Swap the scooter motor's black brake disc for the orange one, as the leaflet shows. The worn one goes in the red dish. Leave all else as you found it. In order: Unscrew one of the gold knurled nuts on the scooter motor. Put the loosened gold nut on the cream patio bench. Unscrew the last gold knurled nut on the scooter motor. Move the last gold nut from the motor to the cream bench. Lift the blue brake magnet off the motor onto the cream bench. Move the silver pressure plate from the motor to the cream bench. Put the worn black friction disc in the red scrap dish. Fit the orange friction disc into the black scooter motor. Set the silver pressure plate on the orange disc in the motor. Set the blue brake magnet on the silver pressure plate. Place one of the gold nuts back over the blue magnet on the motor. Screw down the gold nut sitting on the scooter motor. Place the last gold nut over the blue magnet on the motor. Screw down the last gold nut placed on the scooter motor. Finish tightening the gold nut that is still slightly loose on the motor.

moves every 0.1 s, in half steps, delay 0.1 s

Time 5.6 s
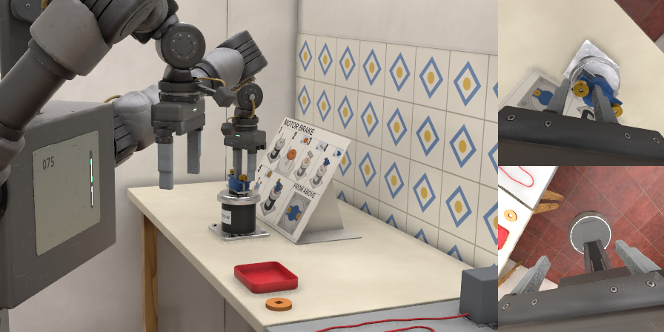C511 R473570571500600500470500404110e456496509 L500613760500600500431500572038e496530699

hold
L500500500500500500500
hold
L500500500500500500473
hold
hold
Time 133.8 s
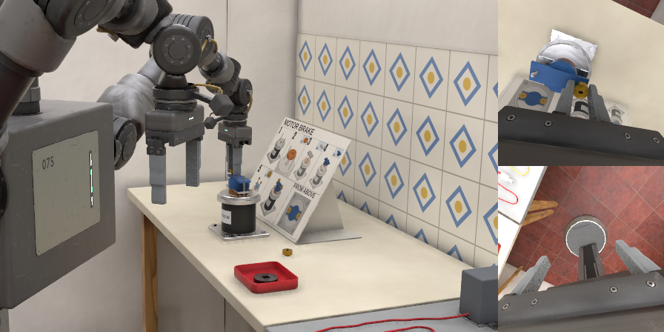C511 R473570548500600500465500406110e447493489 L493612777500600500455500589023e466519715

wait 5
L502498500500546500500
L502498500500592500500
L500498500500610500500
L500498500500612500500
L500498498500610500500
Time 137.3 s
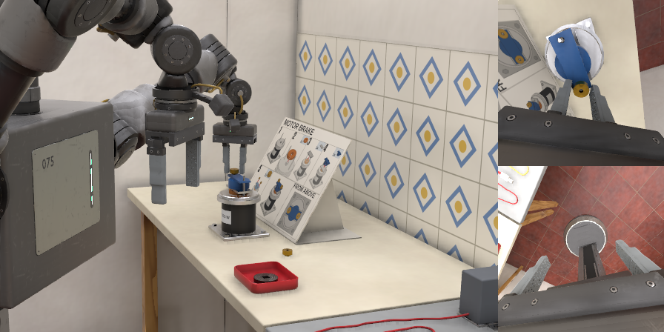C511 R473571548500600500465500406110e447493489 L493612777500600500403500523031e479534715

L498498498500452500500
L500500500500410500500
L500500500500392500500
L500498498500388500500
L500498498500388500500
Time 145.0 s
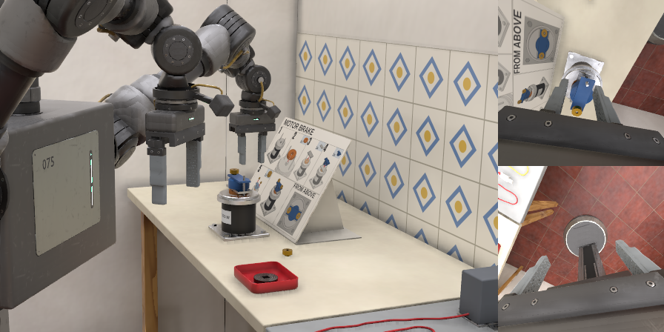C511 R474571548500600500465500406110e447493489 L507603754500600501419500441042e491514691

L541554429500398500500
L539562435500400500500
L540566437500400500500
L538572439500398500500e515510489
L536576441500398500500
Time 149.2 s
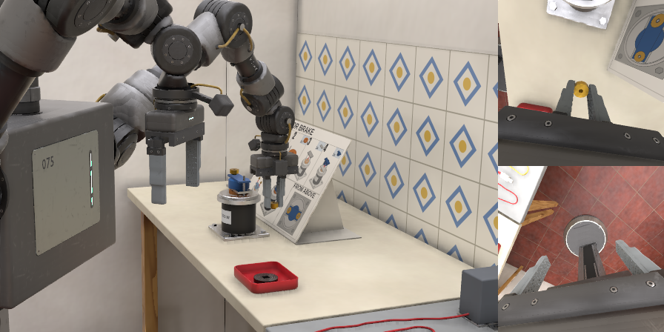C511 R474571548500600500465500406110e447493489 L516620736500600500584500554022e483509694

L465436547500398502500e470474500
L465438549500398502500e472480504
L464446555500400500500e473486508
L456460563500400500500e473498518
L451476568500404500500
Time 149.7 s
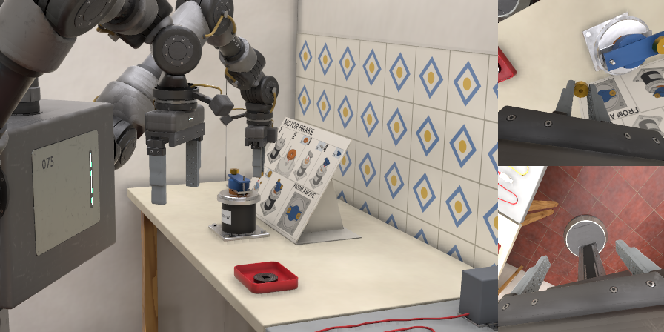C511 R474571548500600500465500406110e447493489 L506605750500600500505500600022e475504696

L458506557500420502500
L471528538500440502500
L487524519502466500500
L498510506502488500500
hold
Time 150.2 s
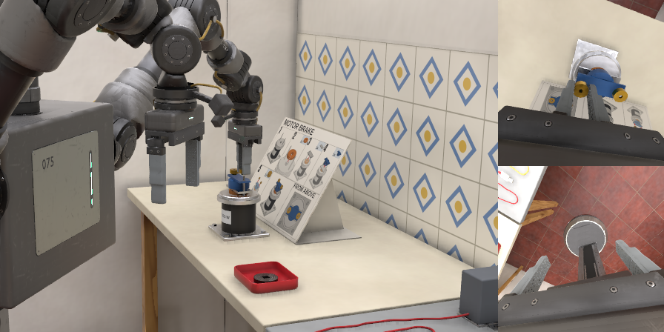C511 R474570548500600500465500406110e446493489 L500609760500600500459500591022e470508704

hold
hold
hold
L500506500500494500500
L500512500500490500500
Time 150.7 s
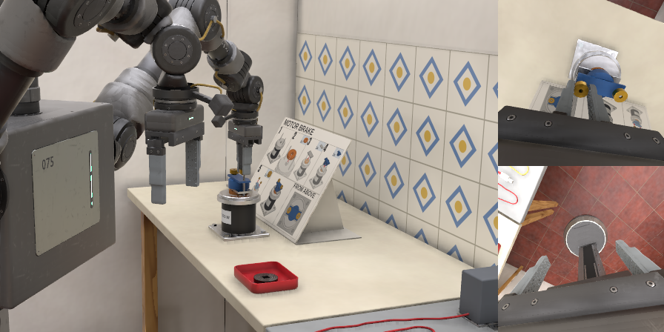C511 R473570548500600500465500406110e446493489 L500609760500600500457500590022e470508704

L500514500500488500500
L498514500500488500500
L498510500500492500500
hold
hold
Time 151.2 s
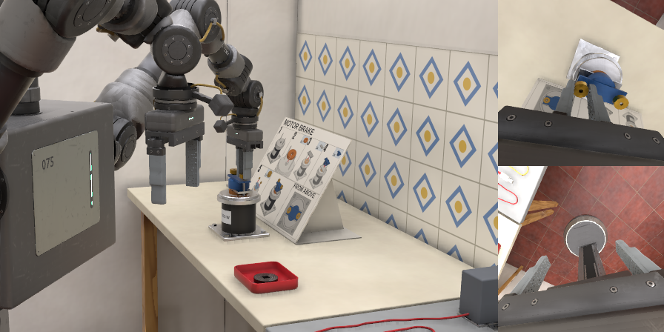C511 R473571548500600500465500406110e446493489 L500612760500600500450500587022e470510705

hold
L500502500500548500500
L500504500500594500500e535506483
L500504500500610500500
L500504500500612500500
L498504500500616500500
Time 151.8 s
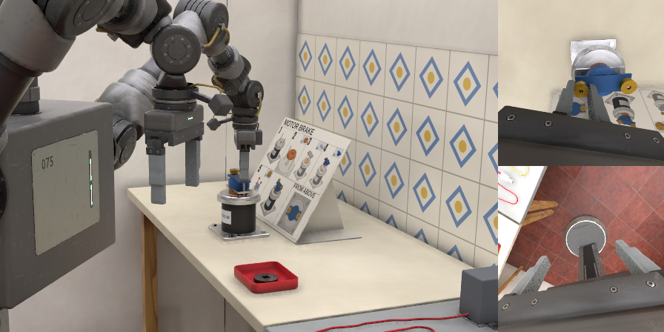C511 R473571548500600500465500406110e447493489 L500612760500600500513500599022e477511702

L498504500500616500500
L498504500500614500500
L498504500500612500500
L498502500500614500500
L498502500500614500500
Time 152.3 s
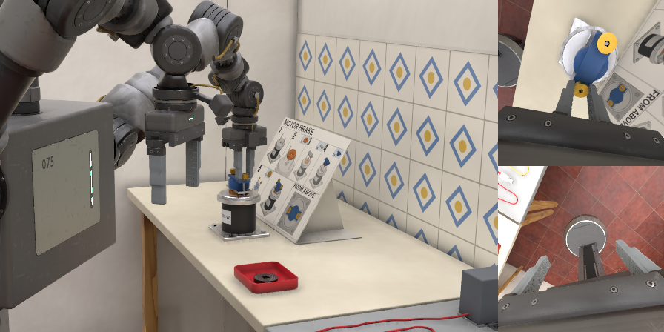C511 R473571548500600500465500406110e447493489 L500612760500600500593500537022e484516700

L498502498500616500500
L498502498500614500500
L498502500500614500500
L498502500500612500500
L498502500500614500500
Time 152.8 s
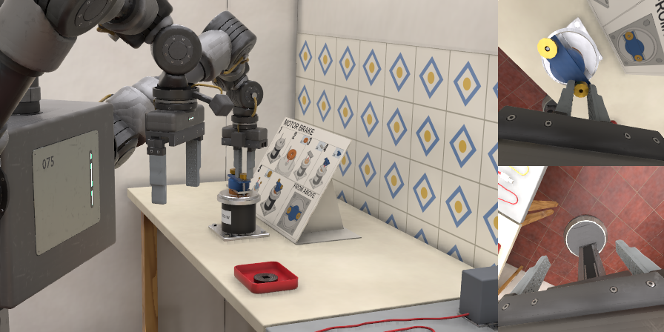C511 R473571548500600500465500406110e447493489 L500612760500600500577500437022e491523699

L498502500500614500500
L498502500500614500500e518526497
L498502500500614500500e512520499
L498502500500614500500e504506500
L498502500500614500500e498496498
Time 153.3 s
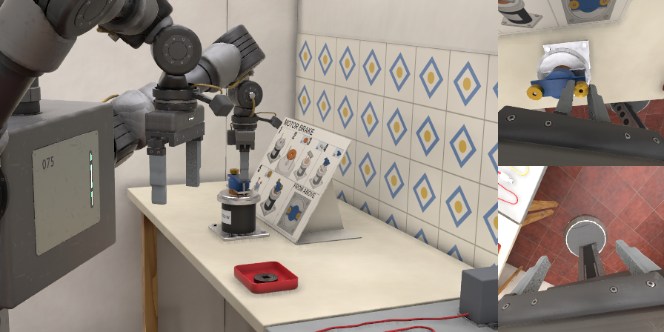C511 R473571548500600500465500406110e447493489 L500612760500600500483500401022e495528699

L498502500500614500500e498498500
L498502500500612500500e502504500
L498502500500614500500e502502500
L498502500500612500500e500500500
L498502500500612500500e500500500
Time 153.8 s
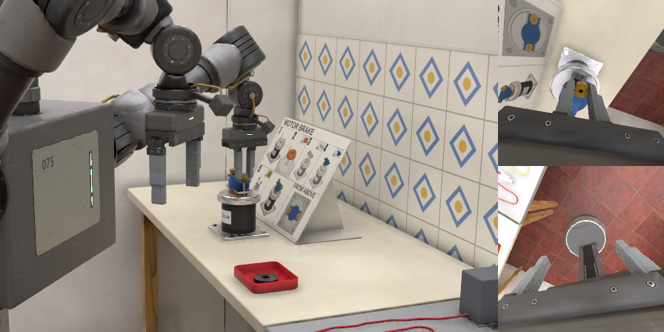C511 R473570548500600500465500406110e447493489 L500612759500600500405500468022e495527699

L498502500500606500500e500500500
L498502500500566500500
L498502500500522500500
hold
hold
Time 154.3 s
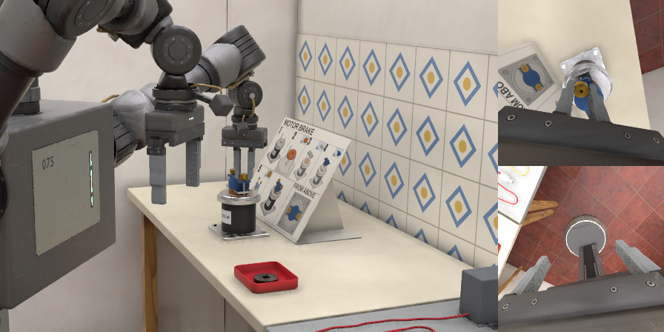C511 R473571548500600500465500406110e447493489 L500612759500600500404500528022e495528699

L498502500500500500510
L498502500500500500509
hold
hold
L500500500500490500500
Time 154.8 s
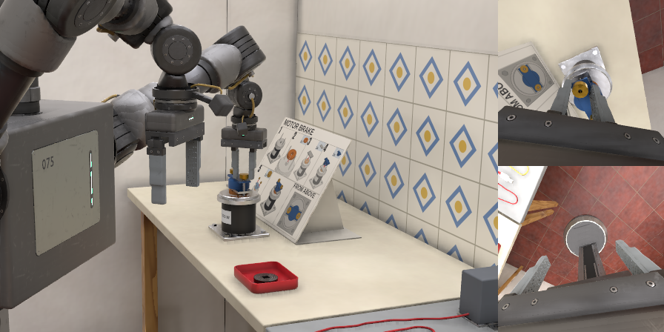C511 R473570548500600500465500406110e447493489 L499612760500600500404500529031e495528699

L500500500500452500500
L500498500500410500500
L500498498500390500500
L500500498500386500500e478468500
L500498500500386500500
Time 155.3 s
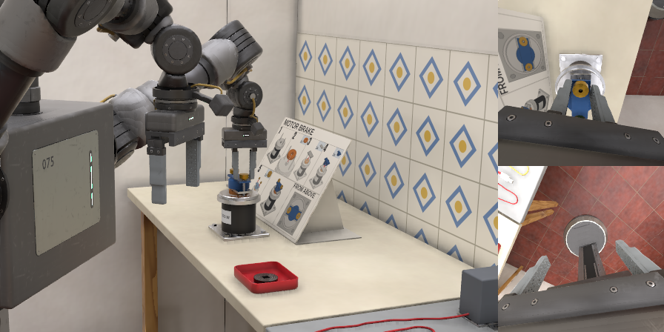C511 R473570548500600500465500406110e447493489 L499612760500600500407500463031e491523699

L500498500500386500500
L500500500502386500500
L500500498502388500500
L500500498500386500500e472474504
L500498500500386500500
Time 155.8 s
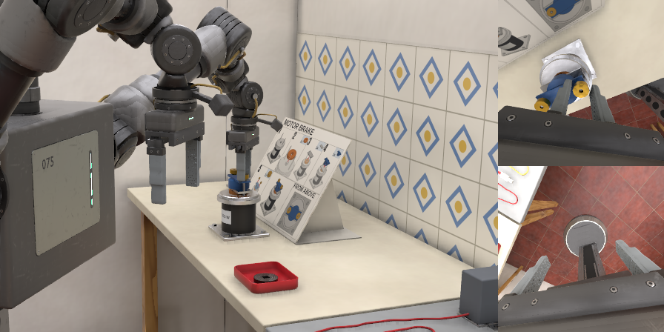C511 R474571548500600500465500406110e447493489 L500612760500600500499500400031e484516700

L498498500500386500500
L500498500500388500500
L502500500500388500500
L500500500500386502500
L498500498500386502500
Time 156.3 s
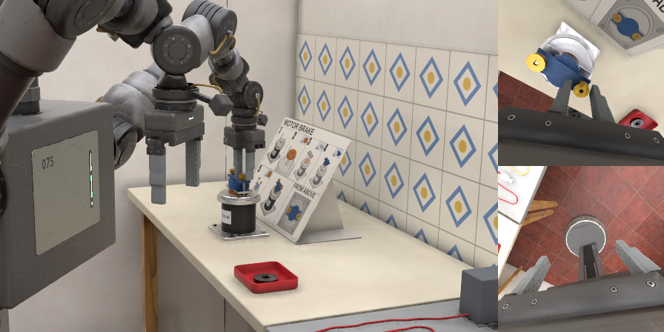C511 R473571548500600500465500406110e447493489 L500612760500600500582500442031e477511702

L500500498500388500500e490494503
L500500500500386500500e500500500
L500498502500388500500e502500498
L500500500500388500500e500500498
L500500500500386502500e498498498
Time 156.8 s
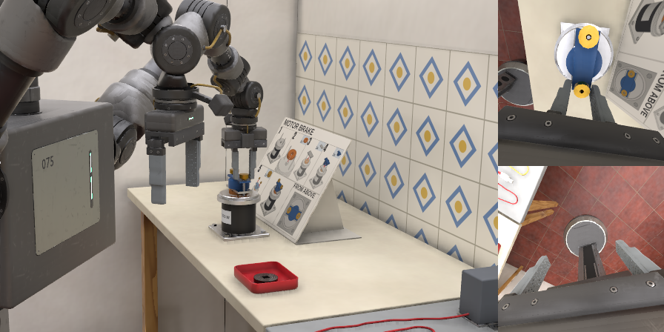C511 R473571548500600500465500406110e447493489 L500612760500600500590500544031e476511703

L500498500500386502500e498498500
L500498500500394500480e500500500
L500500500500434500500
hold
hold
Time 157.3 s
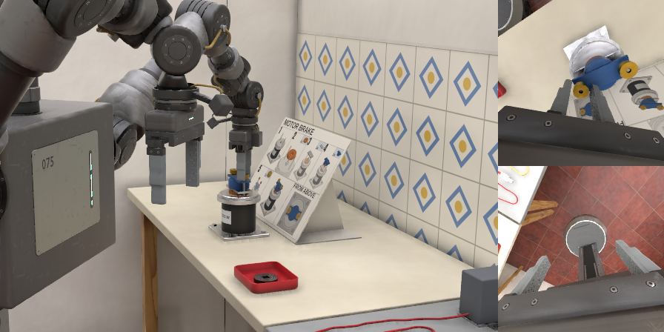C511 R473571548500600500465500406110e447493489 L500612760500600500528500596031e475511703

L498500498500500500500
hold
hold
hold
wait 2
L500498498500548500500
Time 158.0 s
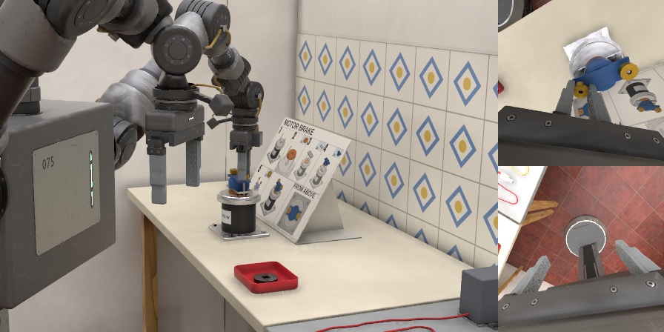C511 R473571548500600500465500406110e447493489 L500612760500600500528500596022e475511703

L500498500500598500500
L500498498500616500500
L500498498500618500500
L498498498500618500500
L498498498500618500500
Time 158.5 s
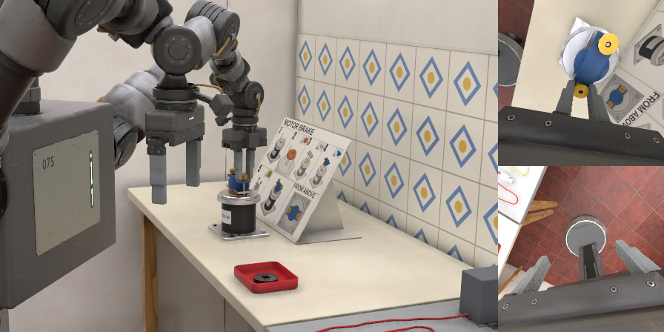C511 R474570548500600500465500406110e447493489 L500612760500600500593500537022e483514700

L498498498500616500500
L498498498500616500500
L498498498500616500500
L498498498500616500500
L498498498500616500500
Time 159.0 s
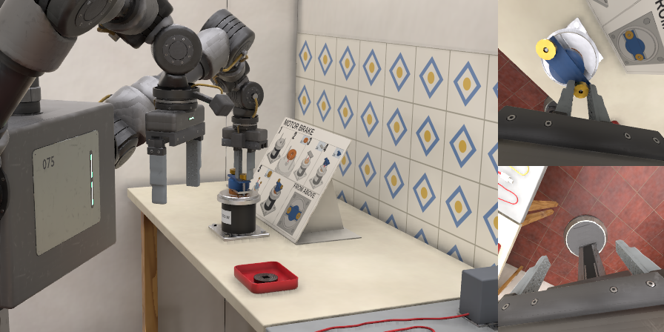C511 R474571548500600500465500406110e447493489 L500612760500600500567500426022e490521699

L498498498500616500500
L496498500500616500500
L496498500500618500500
L496498500500616500500e506512502
L498498500500616500500e496496500
